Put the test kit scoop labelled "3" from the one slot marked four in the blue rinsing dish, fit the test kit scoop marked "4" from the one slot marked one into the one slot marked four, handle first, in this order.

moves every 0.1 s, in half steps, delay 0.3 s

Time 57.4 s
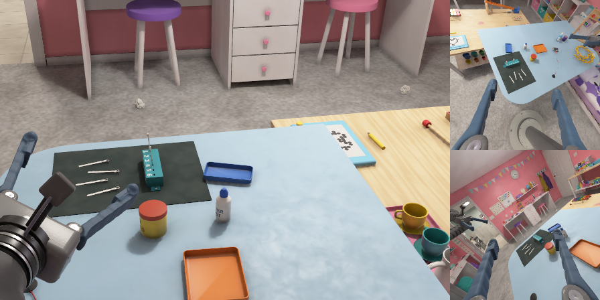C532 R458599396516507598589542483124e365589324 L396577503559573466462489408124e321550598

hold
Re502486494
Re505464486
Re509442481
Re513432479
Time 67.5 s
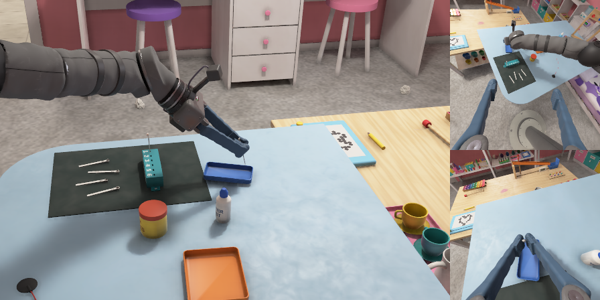C532 R514651491574567507509500400003e415579426 L396577503559573466462489408124e321550598

R470520496499500510500e505496486
R466524496499500514500
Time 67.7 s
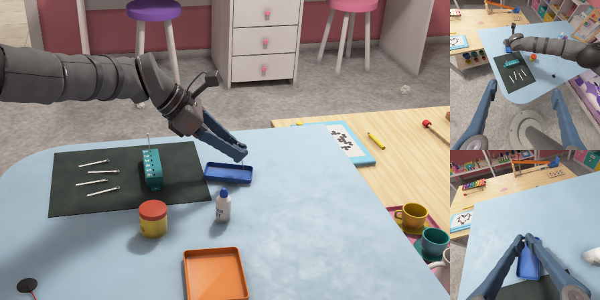C532 R513654491574567506509500400003e414581427 L396577503559573466462489408124e321550598

R470530496499500516500
R474530496499500514500
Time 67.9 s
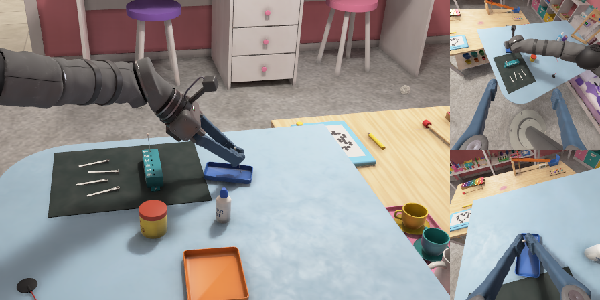C532 R511656491574567506509500400003e414582427 L396577503559573466462489408124e321550598

R484524499
hold
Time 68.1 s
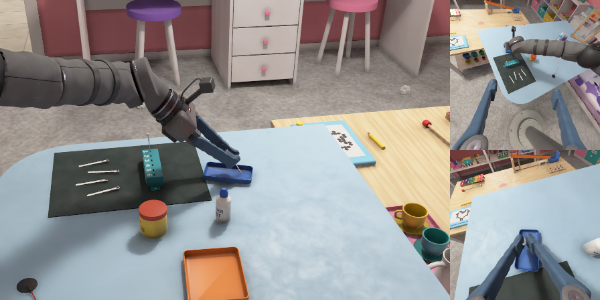C532 R509657491571570506509500400004e415581425 L396577503559573466462489408124e321550598

hold
R498502500
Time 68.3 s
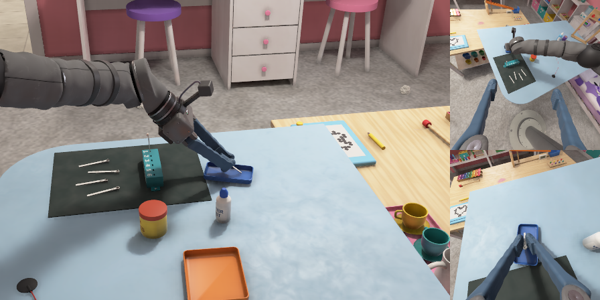C532 R506659491568573506509500400004e415581425 L396577503559573466462489408124e321550598

hold
hold
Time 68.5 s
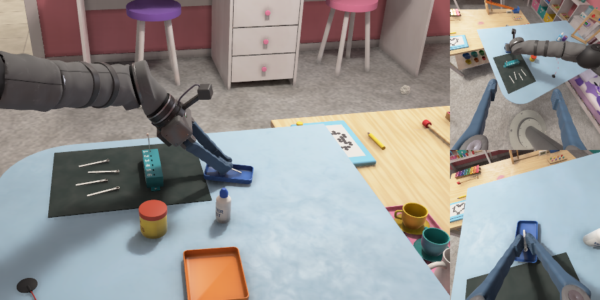C532 R505661491567574506509500400003e415582425 L396577503559573466462489408124e321550598

hold
R500500500500500502511
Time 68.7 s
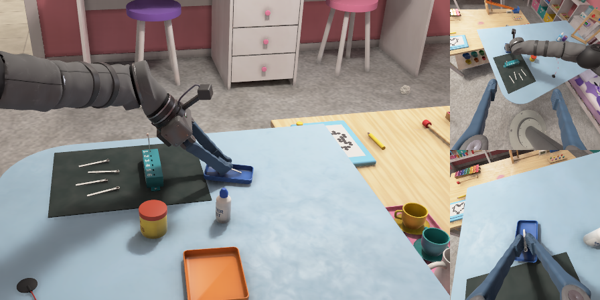C532 R505661491567574506509500400003e415582425 L396577503559573466462489408124e321550598

hold
hold
hold
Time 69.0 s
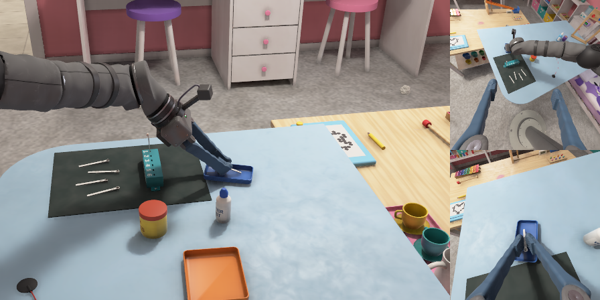C532 R505661491567574506509500400003e415582425 L396577503559573466462489408124e321550598

hold
hold
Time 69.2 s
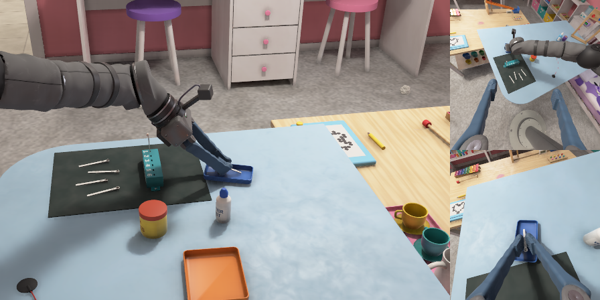C532 R505661491567574506509500400003e415582425 L396577503559573466462489408124e321550598

hold
hold
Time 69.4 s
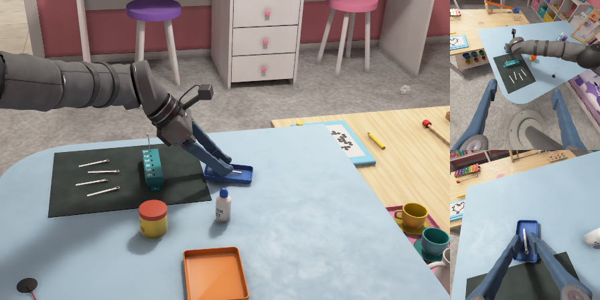C532 R505661491567574506509500400017e415582425 L396577503559573466462489408124e321550598

R498486500
R494470500
R484442503
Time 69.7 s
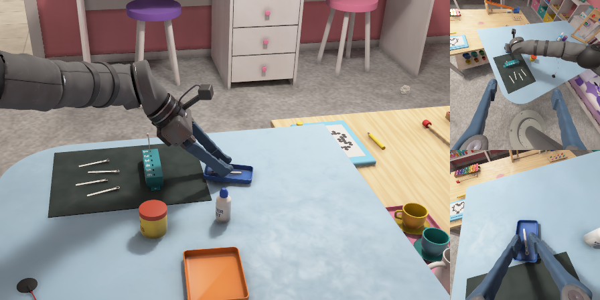C532 R505661491567574506509500400017e415582425 L396577503559573466462489408124e321550598

R472420506500496502500
R451410513498494504500
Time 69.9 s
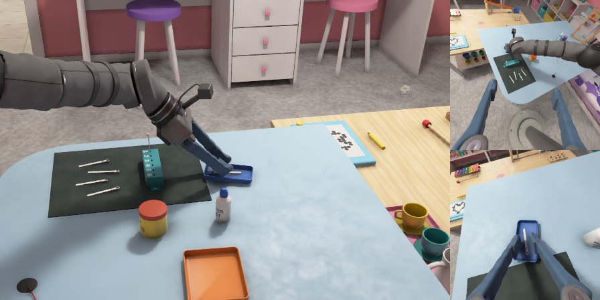C532 R505660491567574506509500400017e415582425 L396577503559573466462489408124e321550598

R433414518498492504500
R408440524498492506500e516462461
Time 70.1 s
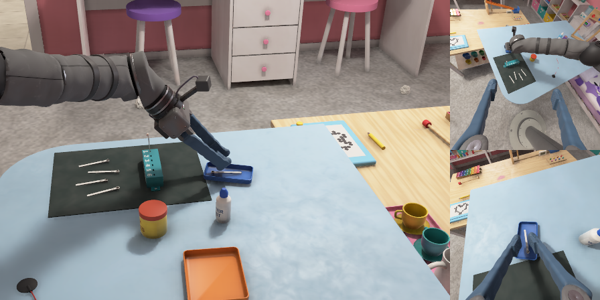C532 R504655491567574506509500400017e416580422 L396577503559573466462489408124e321550598

R390466527500490506500
R380486529500490506500
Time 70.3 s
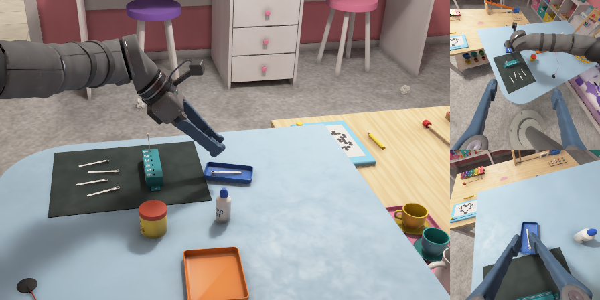C532 R499647492566575507511500401017e418576418 L396577503559573466462489408124e321550598

R376496528498490506500
R378500531498492506500
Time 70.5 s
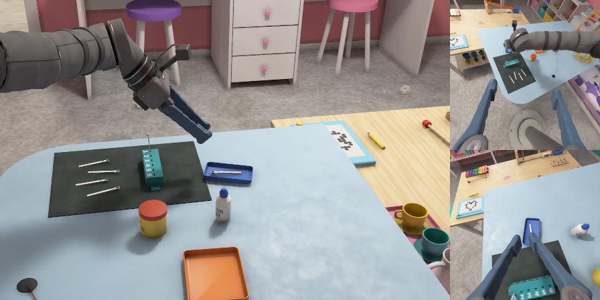C532 R492642494565576509514500401017e420572414 L396577503559573466462489408124e321550598

R386508529498492508500
R422532523
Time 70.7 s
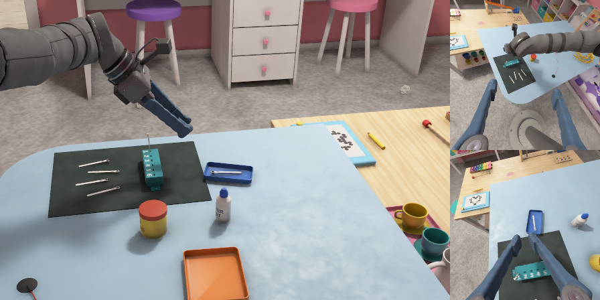C532 R482641497564576511517500401017e421571411 L396577503559573466462489408124e321550598

R461556516
R492566507
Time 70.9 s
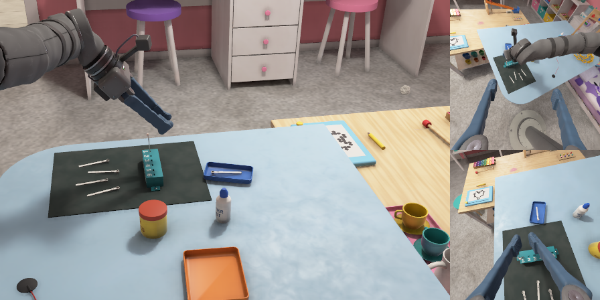C532 R471641499562577512519500402017e421571410 L396577503559573466462489408124e321550598

R502560504
R504548502
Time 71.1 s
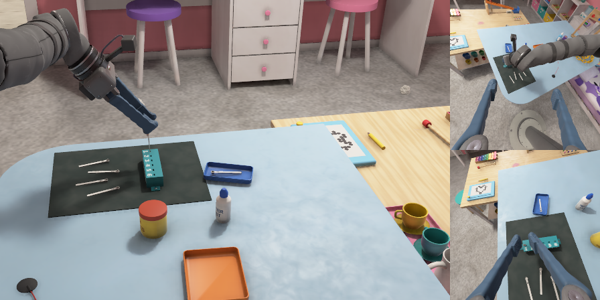C532 R465643501561578513521500402017e420572411 L396577503559573466462489408124e321550598

R502536502
R500522500
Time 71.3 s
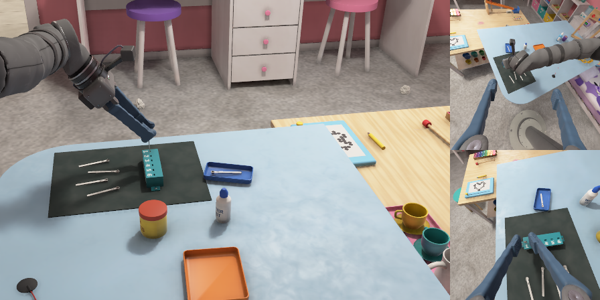C532 R465649502560579513521500402017e419575413 L396577503559573466462489408124e321550598

hold
hold
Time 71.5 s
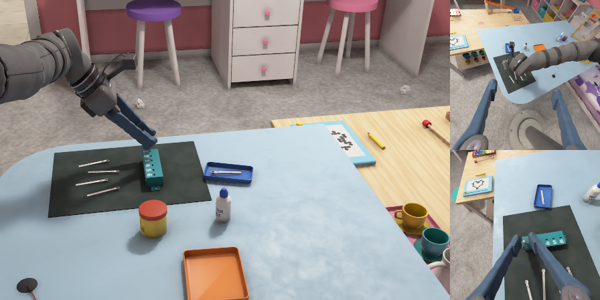C532 R465653502560579513521500402017e419577414 L396577503559573466462489408124e321550598

hold
hold
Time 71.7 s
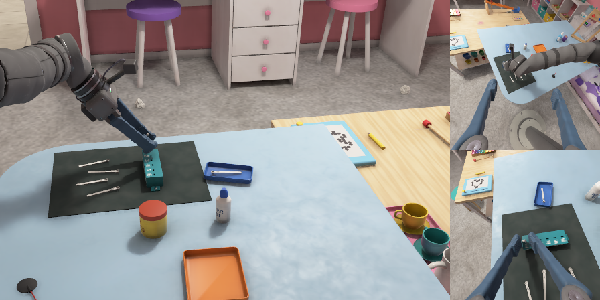C532 R465655502560579513521500402017e418579414 L396577503559573466462489408124e321550598

R500500500500500500483
hold
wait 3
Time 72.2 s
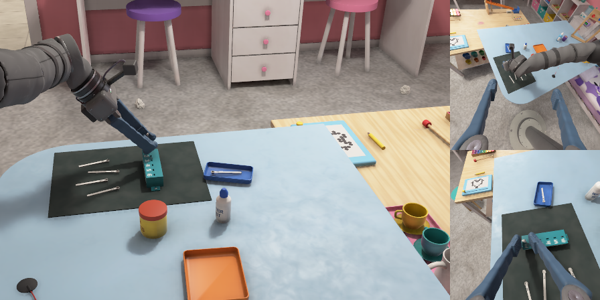C532 R465655502560579513521500402017e418579414 L396577503559573466462489408124e321550598

hold
hold
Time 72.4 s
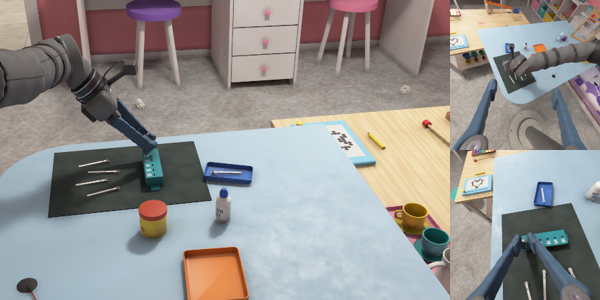C532 R465655502560579513521500402004e418579414 L396577503559573466462489408124e321550598

hold
R500490500
R500480500
R500464500
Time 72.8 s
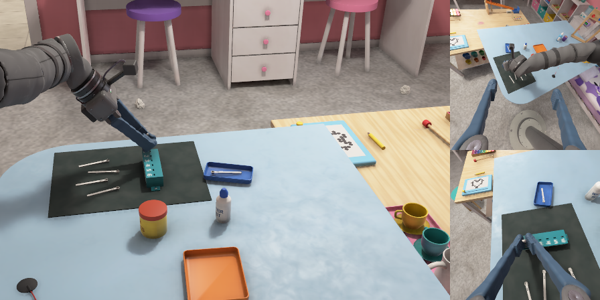C532 R465655502560579513521500402003e418579414 L396577503559573466462489408124e321550598

R500452500e510468493
R500450500
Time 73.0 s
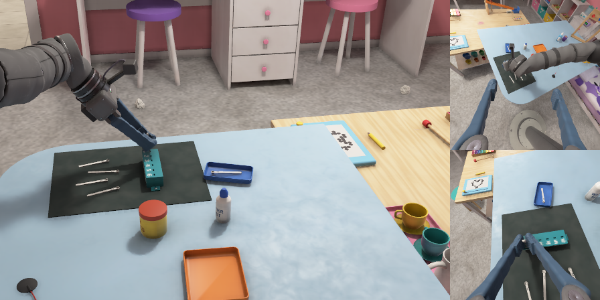C532 R465654502560579513521500402003e418579414 L396577503559573466462489408124e321550598

R500454494
R505468478
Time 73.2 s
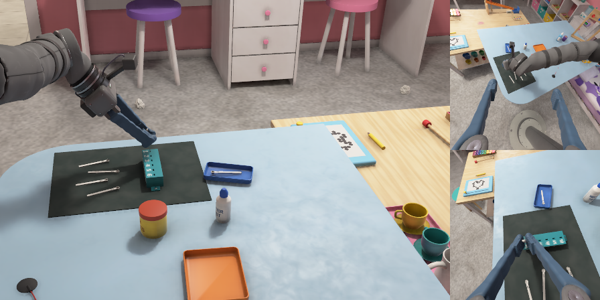C532 R465651502560579513521500402003e419577414 L396577503559573466462489408124e321550598

R511480459
R514490443
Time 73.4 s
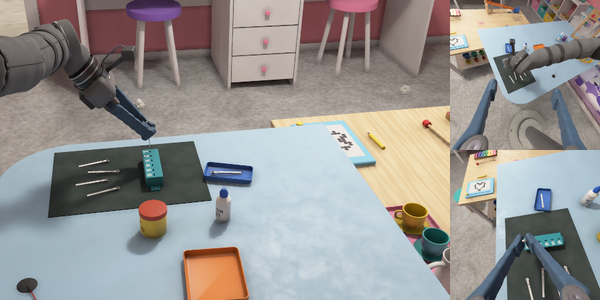C532 R465647502560579513521500402003e419575413 L396577503559573466462489408124e321550598

R514498437
R511502449
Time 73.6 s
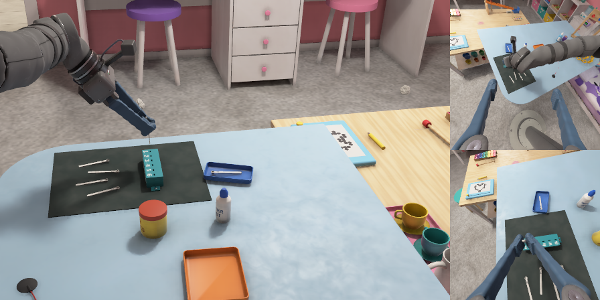C532 R465644500560579513521500402003e420573412 L396577503559573466462489408124e321550598

R506504464
R503504480
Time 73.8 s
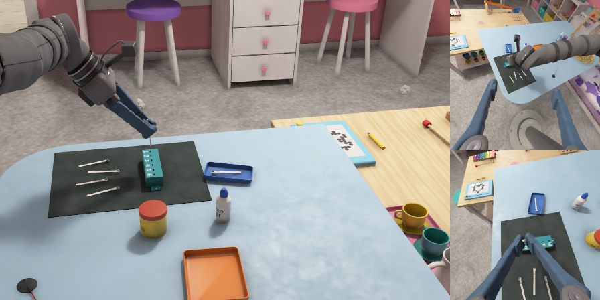C532 R466643495560579513521500402003e421572407 L396577503559573466462489408124e321550598

hold
hold
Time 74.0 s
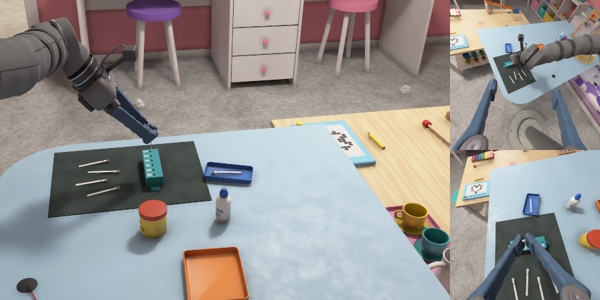C532 R467643491560579513521500402003e421571402 L396577503559573466462489408124e321550598

hold
R500510500
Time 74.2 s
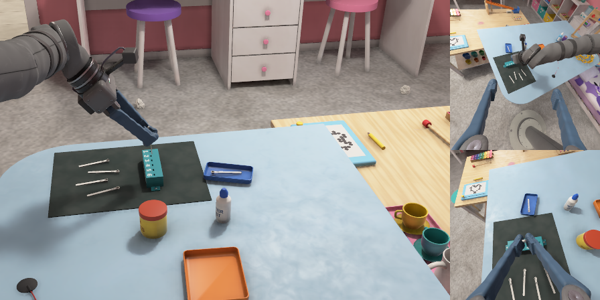C532 R468644489560579513521500402003e421571400 L396577503559573466462489408124e321550598

R502522500
R502528500
R500528500
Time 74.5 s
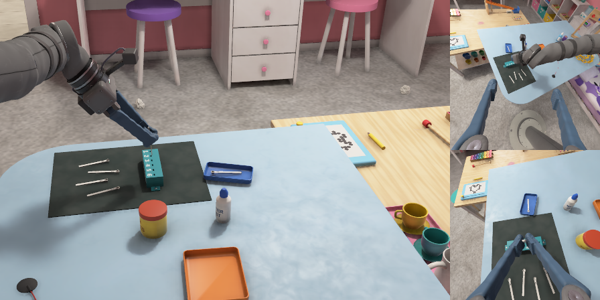C532 R468644489560579513521500402003e421571400 L396577503559573466462489408124e321550598

R500522500
R500516500
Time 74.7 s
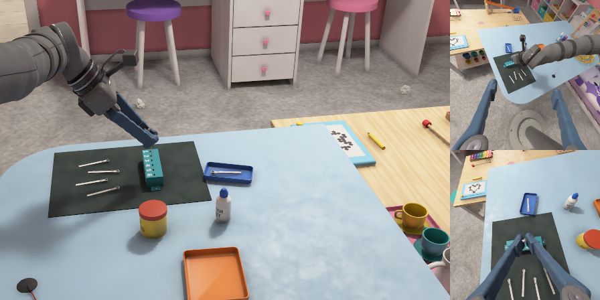C532 R468645489560579513521500402003e421572400 L396577503559573466462489408124e321550598

R500510500
R500508500
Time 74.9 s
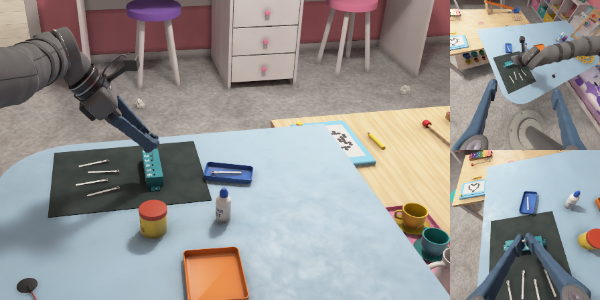C532 R468648489560579513521500402003e421573401 L396577503559573466462489408124e321550598

R500506500
R500506500
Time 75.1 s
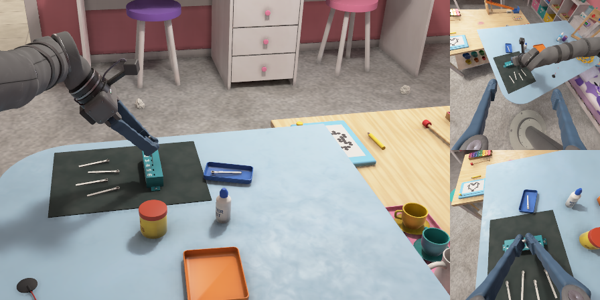C532 R468649489560579513521500402003e420574401 L396577503559573466462489408124e321550598

hold
R500504500
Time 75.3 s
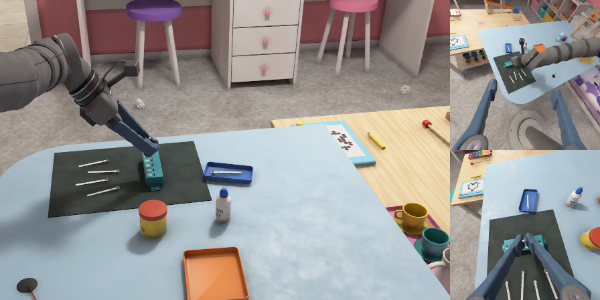C532 R468650489560579513521500402003e420575401 L396577503559573466462489408124e321550598

hold
hold
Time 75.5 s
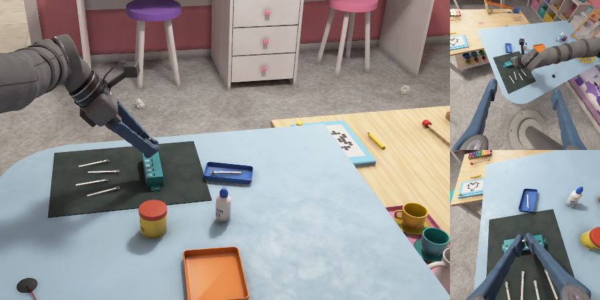C532 R468650489560579513521500402003e420575401 L396577503559573466462489408124e321550598

R500510500
R500518500
R500524500
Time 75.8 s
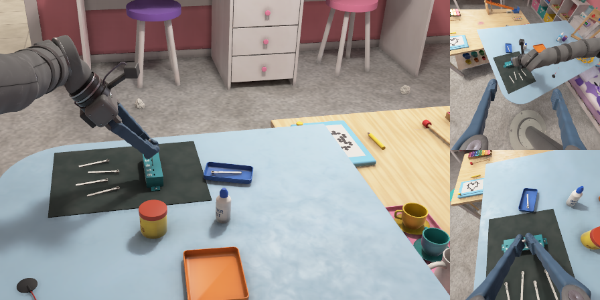C532 R468651489560579513521500402003e420575401 L396577503559573466462489408124e321550598

R500524500
R500518500
